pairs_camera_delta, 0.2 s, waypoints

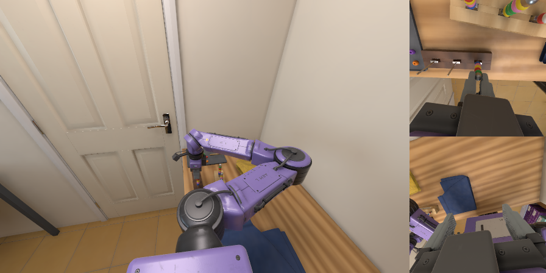R 299 123 66, 0 84 55, 10 54 -83, 94. L -39 188 672, 0 84 54, 3 54 -84, 12. Base. Head 84 33. Camera 636, 0 -84 -55

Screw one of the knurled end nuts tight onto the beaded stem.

R: position x=+0 y=+0 z=+0 | L: position x=+0 y=+0 z=+2 rotation rx=+0.5 ry=+24.7 rz=+16.1 grip=-5 | base forward=+0 left=+0 turn_left=+0.0
